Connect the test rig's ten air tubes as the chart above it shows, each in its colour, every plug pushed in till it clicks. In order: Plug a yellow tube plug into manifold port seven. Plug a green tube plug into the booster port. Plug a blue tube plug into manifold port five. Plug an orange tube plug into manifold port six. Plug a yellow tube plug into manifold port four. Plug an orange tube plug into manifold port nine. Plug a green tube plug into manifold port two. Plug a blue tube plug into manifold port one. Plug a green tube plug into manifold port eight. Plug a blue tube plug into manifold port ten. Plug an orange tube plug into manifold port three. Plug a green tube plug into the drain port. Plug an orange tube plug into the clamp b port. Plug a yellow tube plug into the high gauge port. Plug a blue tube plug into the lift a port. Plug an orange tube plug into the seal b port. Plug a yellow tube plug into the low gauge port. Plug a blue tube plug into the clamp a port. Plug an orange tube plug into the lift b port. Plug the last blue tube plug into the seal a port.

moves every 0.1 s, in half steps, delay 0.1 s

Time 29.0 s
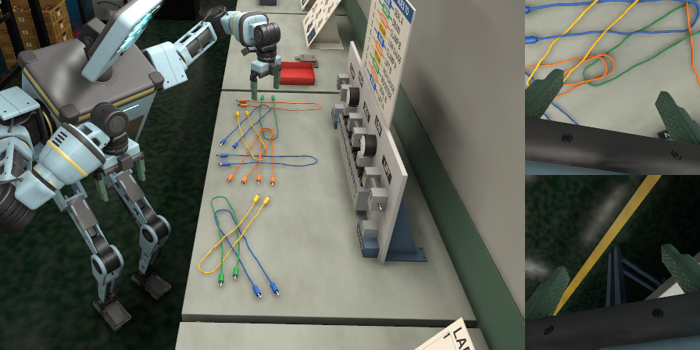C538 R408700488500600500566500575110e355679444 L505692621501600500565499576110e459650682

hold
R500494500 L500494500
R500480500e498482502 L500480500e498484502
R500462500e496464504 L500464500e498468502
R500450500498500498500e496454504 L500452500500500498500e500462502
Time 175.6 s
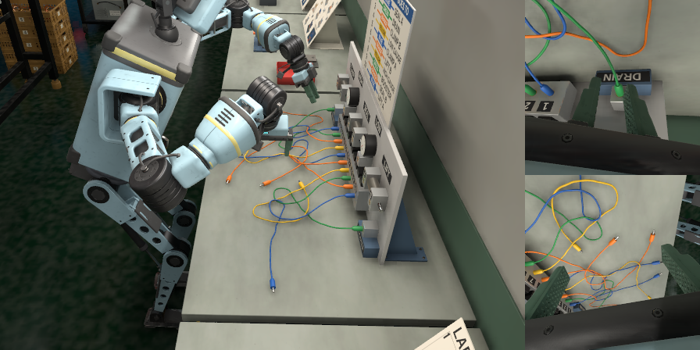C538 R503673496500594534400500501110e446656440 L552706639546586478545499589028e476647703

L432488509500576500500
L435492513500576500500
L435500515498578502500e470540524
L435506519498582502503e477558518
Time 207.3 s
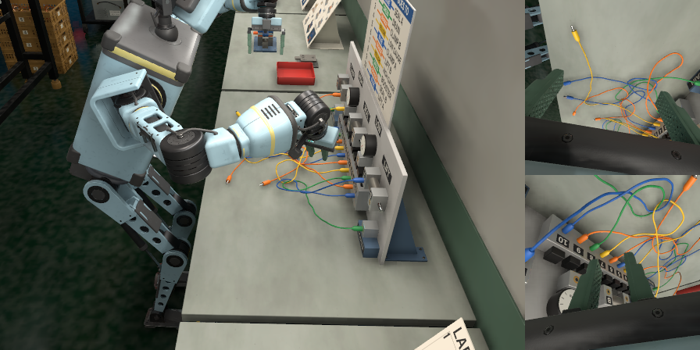C538 R539679504517588545406501534028e462643449 L505672664500594466600500499110e445648723

R443542548502398502500e542512529
R449556548502398502500e553518538
R453562545500400502500e557518546
R455562545500400502500
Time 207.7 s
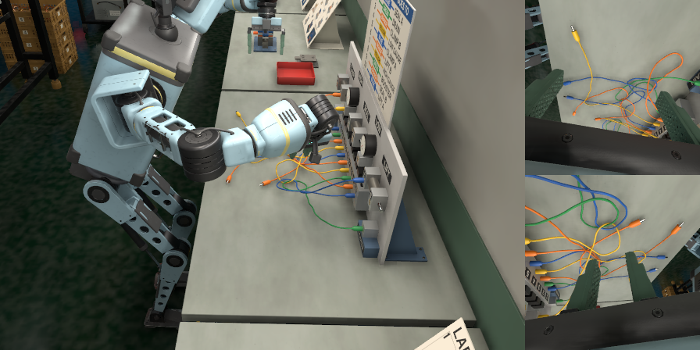C538 R527688514480587545409500459031e471646455 L505672664500594466600500499110e445648723

R455562543500400500500
R457564541500400500500e552522558
R459562541500400502500e548520561
R461562541500400502500e547522565
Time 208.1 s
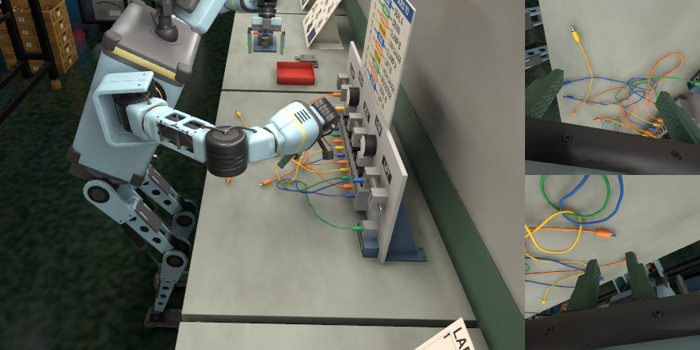C538 R518701524455587519462500408031e483651467 L505672664500594466600500499110e445648723

R467560536502404502500e538522559
R472550534502414500500e532518556
R478540526500436500500e523516544
R487526517500458500500e514510529
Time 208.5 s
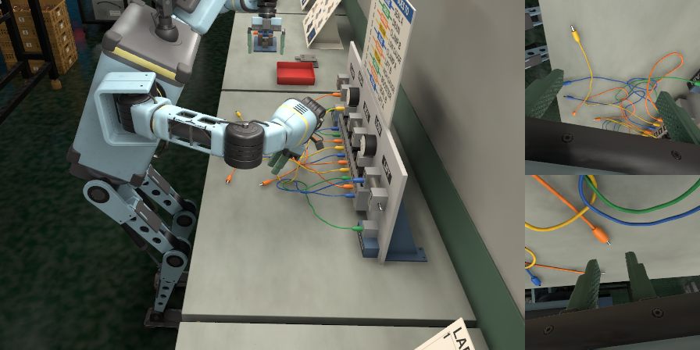C538 R510714532452587484532500405031e492656480 L505672664500594466600500499110e445648723

R495514508500478500500
hold
hold
hold
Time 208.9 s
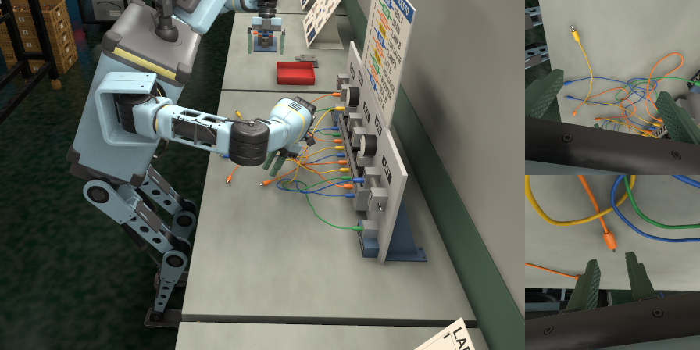C538 R508718534457586474551500414031e494657484 L505672664500594466600500499110e445648723

R498508498500498500500
R496516496
R496526496500496500500
R496534496502494498500
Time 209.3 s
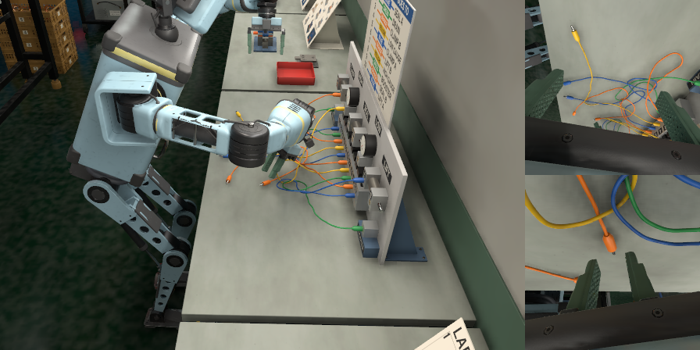C538 R508720534457586474552500414031e494658484 L505672664500594466600500499110e445648723

R496534498
R498528498
R500520500
R500512500500500500469
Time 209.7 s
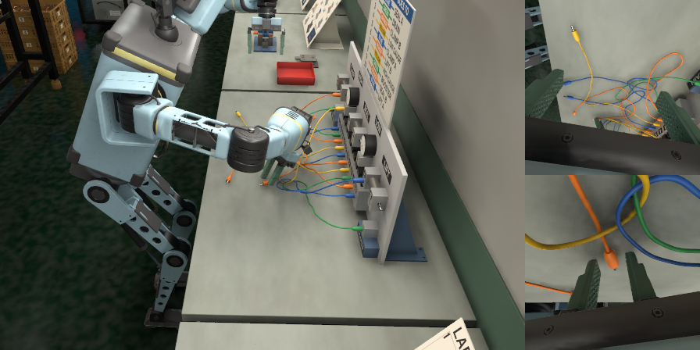C538 R507727534458587473554500416031e493662484 L505672664500594466600500499110e445648723

R500506500
hold
hold
R498500498
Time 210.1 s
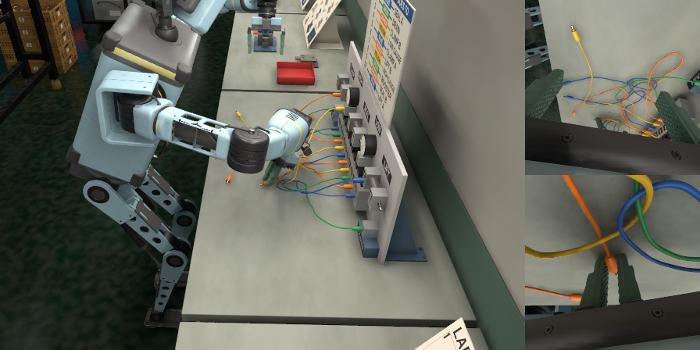C538 R507728534458587473554500416012e493663484 L505672664500594466600500499110e445648723

R487500493
R477498486
R465494480e486490471
R456492477e484488467
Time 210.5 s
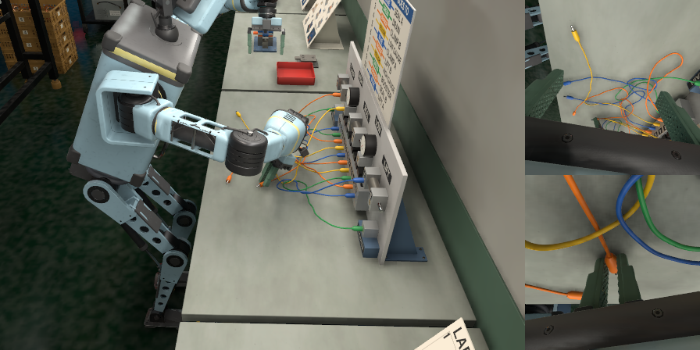C538 R504728531458587473554500416012e492663482 L505672664500594466600500499110e445648723

R452492473
R450492472
R450490472
R450490472
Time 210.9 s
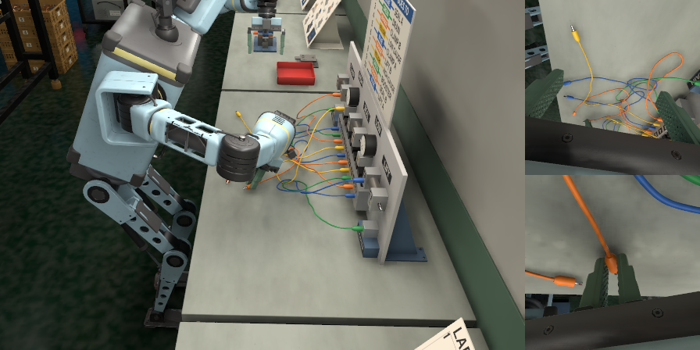C538 R493726526459587473554500416012e488661473 L505672664500594466600500499110e445648723

R452488473
R454486475
R462480479
R473470484e485478483
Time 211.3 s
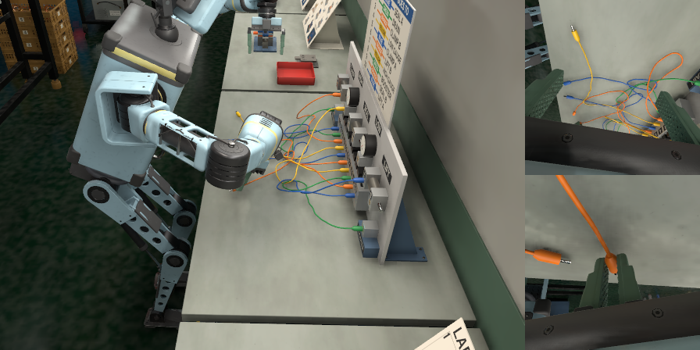C538 R482723520458587473554500416012e482660465 L505672664500594466600500499110e445648723

R485458491
R496450498
R504446502498502502500
R508444501498506502500
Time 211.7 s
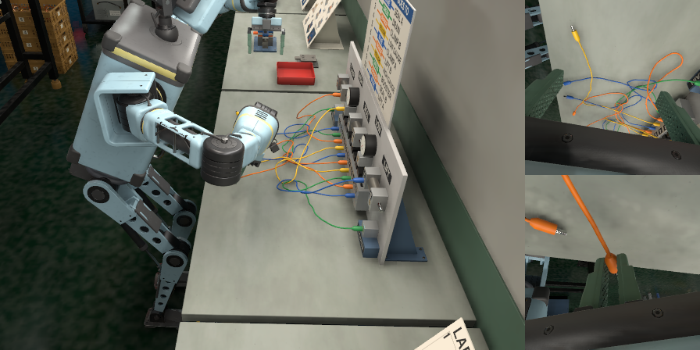C538 R480714519458587473554500416012e479655462 L505672664500594466600500499110e445648723

R514448505500518500500
R521454511500534500500
R531462516500558500500e489480491
R543470519500578500500e485484487
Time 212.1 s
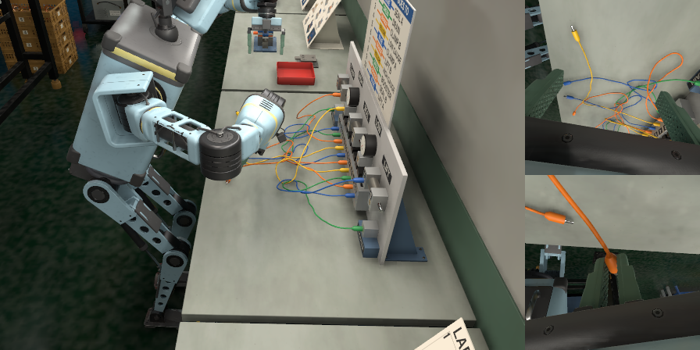C538 R484703521454587482536500407012e478651461 L505672664500594466600500499110e445648723

R552474522500590500500e481490481
R556476524500598500500e478496479
R560476524500600500500e476494480
R564476522500600500500e470492474
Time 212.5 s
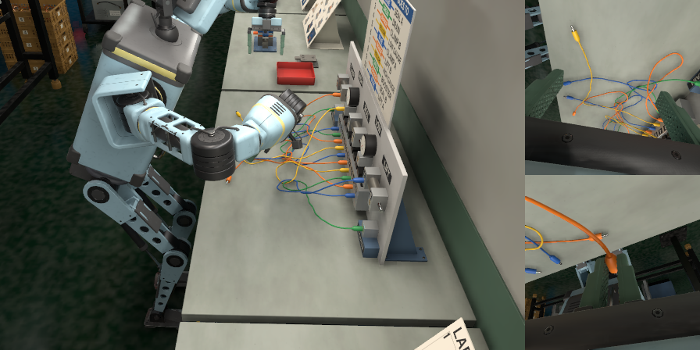C538 R495697525453587516468500405012e474648458 L505672664500594466600500499110e445648723

R564476522500600498500e470488476
R566478519500600498500e472494478
R568474519500600498500e472492480
R569476517500600500500e477484484
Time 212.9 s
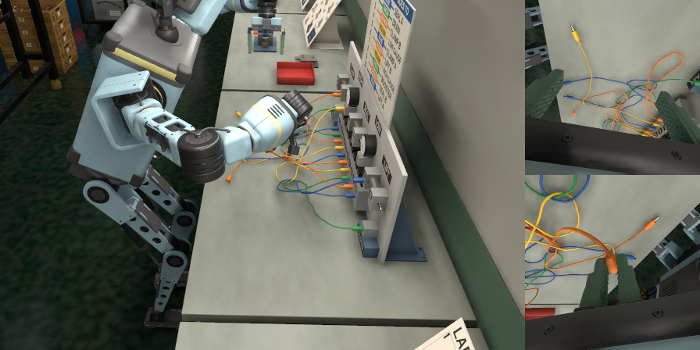C538 R510692530477587544411500454012e469646453 L505672664500594466600500499110e445649723

R569474513500598498500e481480489
R567478511500596498500e488474497
R563480508500592500500e496468504
R559478506500588500500e505460514
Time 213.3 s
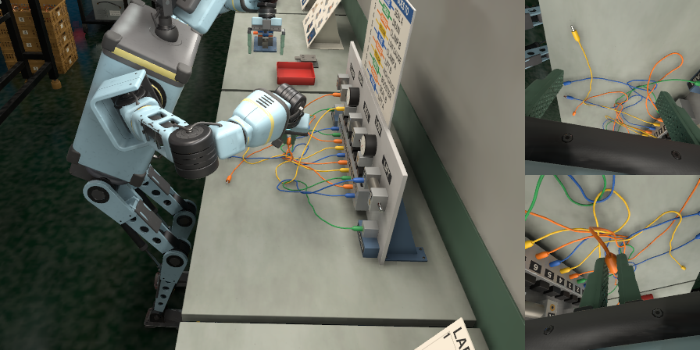C538 R525686532513587548403500525012e465642451 L505672664500594466600500499110e445648723

R558480504500584498500e511460519
R558482504500584498500e522458530
R560486502500584500500
R568492501500580500500
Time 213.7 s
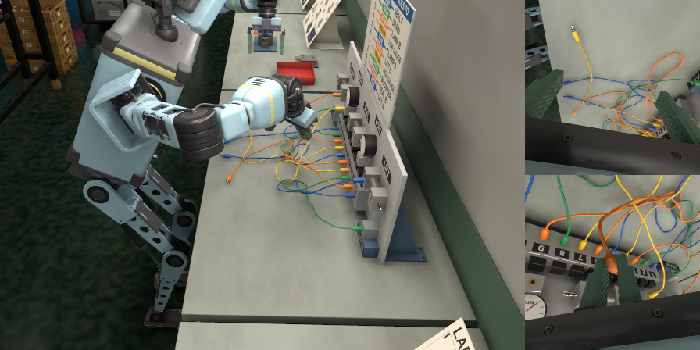C538 R538682533539587531438500578012e468633456 L505672664500594466600500499110e445648723

R574502501500574500500
R576510501500562500500e551482565
R572516501500550498500e544488561
R558516500500538498500e536494552
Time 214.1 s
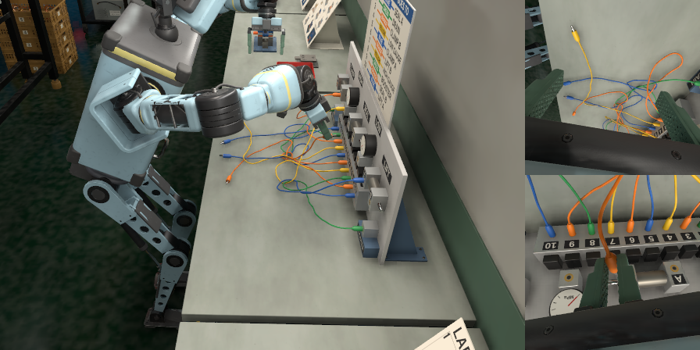C538 R554683533549587508484500599012e478627468 L505672664500594466600500499110e445648723

R542512501500526500500
R522506500500514500500
R508504499
hold
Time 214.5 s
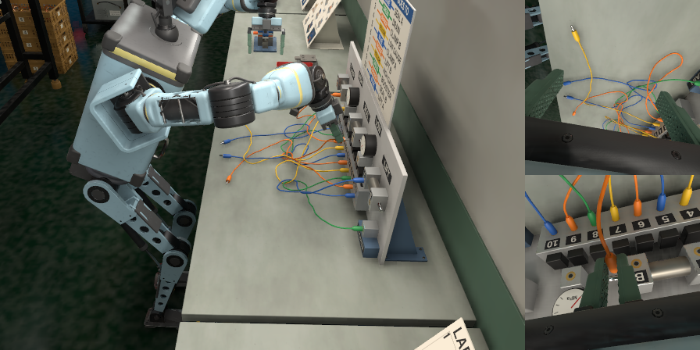C538 R562685533550587499501500600012e484627477 L505672664500594466600500499110e445648723

hold
R500500500
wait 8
R503504508500500502500
R503508516
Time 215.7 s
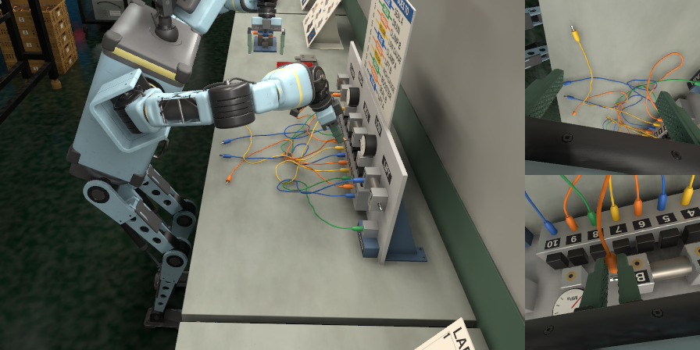C538 R562685533550587500501500600012e484627477 L505672664500594466600500499110e445648723

R506512522500500504500
R506514524500500506500
R506514524
R508510522500500504500
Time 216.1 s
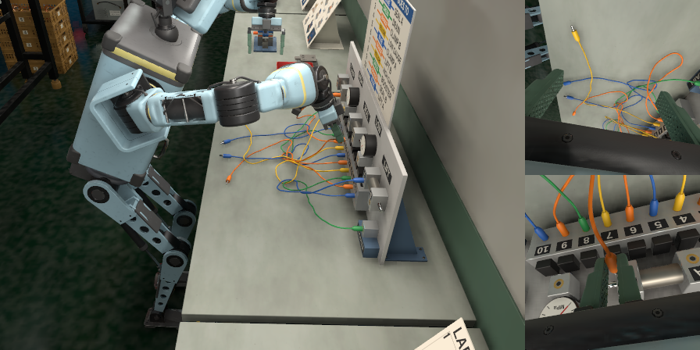C538 R563688538547588500501500600012e487628481 L505672664500594466600500499110e445648723

R509508513
R509504507
R510502503
R510500501
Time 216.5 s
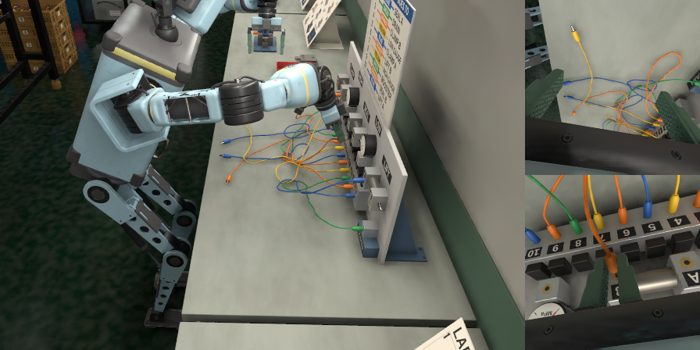C538 R565689541545589500501500600012e489630485 L505672664500594466600500499110e445648723

R512500501
R514500501
R516500499
R518500499
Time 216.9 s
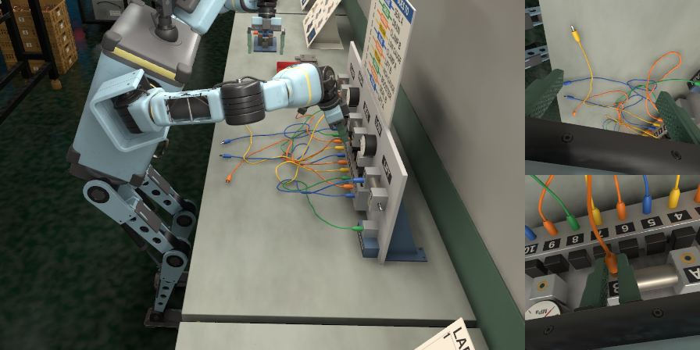C538 R567689541545589500501500600012e490630486 L505672664500594466600500499110e445648723

R520500499
R520500501
R520502499
hold
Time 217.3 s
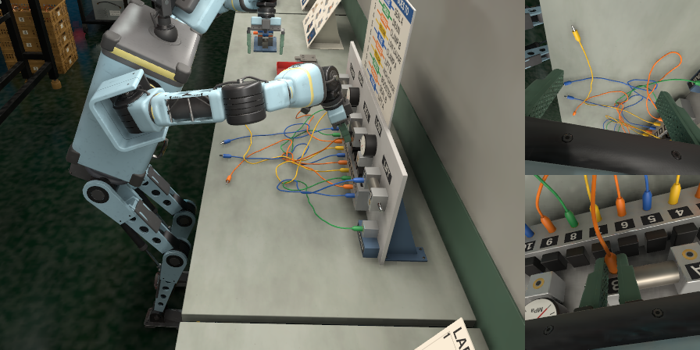C538 R569689541544590500501500600012e491631488 L504672664500594466600500499110e445648723

R504500500
R498500500
R496500500
R496500500500500500500e498494500
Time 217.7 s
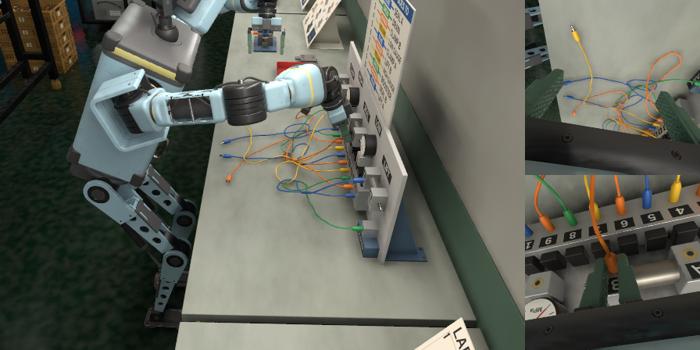C538 R569689541546589500501500600012e491631487 L505672664500594466600500499110e445648723

Re500494504
hold
R496500500500500502516
hold
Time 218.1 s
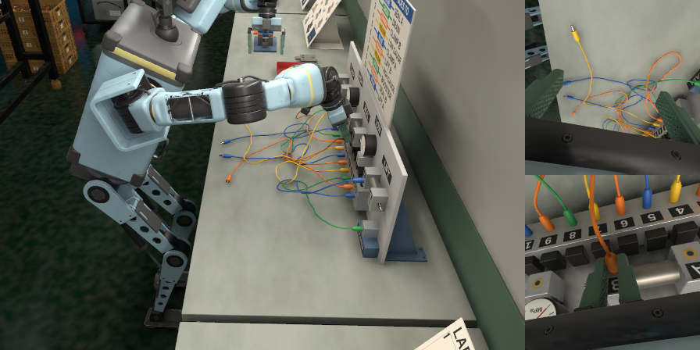C538 R569689541546589500501500600013e491631487 L505672664500594466600500499110e445648723

hold
hold
R500498498 L500502500500498500500
R490490499 L498506506500488500500
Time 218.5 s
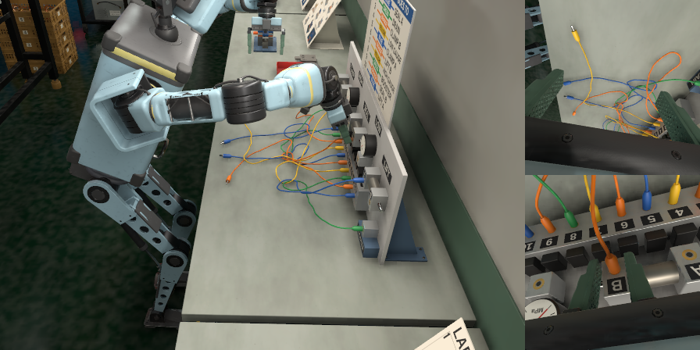C538 R569689541545589500501500600028e491631487 L505672664500594466600500499110e445648723

R476478498500496500510 L497510512498472500491
R451466489500484500500 L494518525496448500500
R426460479498470502524e455476435 L490528535498426498490
R405464467498454506500e442486416 L487534543498410498500
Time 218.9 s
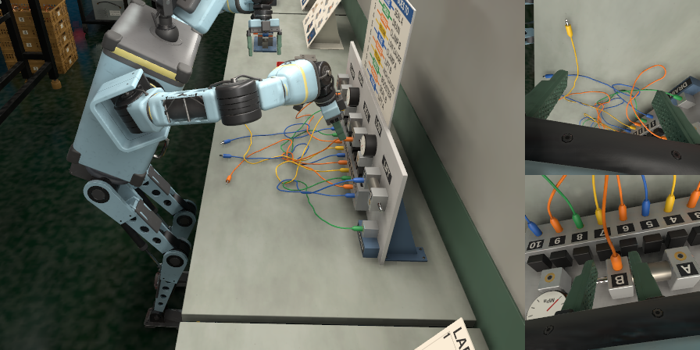C538 R561684539545589503492500600045e488628482 L504676668510593466596500529094e439650725

R395472457499440508520e431502405 L487536549496402498492
R394478447497432508500 L488538551496400498500
R397482437497428508515 L486538551498400496492
R403484427496426506500 L484538555500400496500
